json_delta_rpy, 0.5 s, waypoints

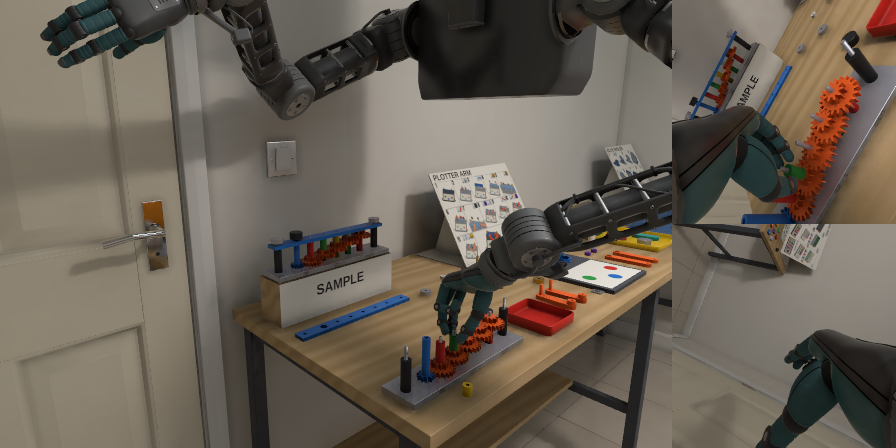R 744 -135 534, 53 -72 -44, 75 64 -15, 96, tips 15 -12 123, 21 106 124, 4 106 125, -13 107 122. L 284 131 73, 30 -11 -95, 31 95 -1, 18, tips 15 -30 124, 23 -63 125, 6 -63 125, -10 -40 66. Base. Camera 923 579 451, -62 -75 -23, -77 64 -2

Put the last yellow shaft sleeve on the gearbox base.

{"right": {"position": {"x": 0.2, "y": 0.4, "z": 0.0}}, "left": {"position": {"x": 2.3, "y": 2.3, "z": 25.3}, "rotation": {"roll": 1.2, "pitch": 1.0, "yaw": -4.9}, "grip": 0.19, "thumb": {"thumb_x": 0.1, "thumb_y": 0.2, "thumb_z": 0.0}, "index": {"index_x": 0.0, "index_y": 0.2, "index_z": 0.0}, "middle": {"middle_x": 0.0, "middle_y": -1.0, "middle_z": 1.0}, "ring": {"ring_x": 0.0, "ring_y": 0.1, "ring_z": 0.3}}}
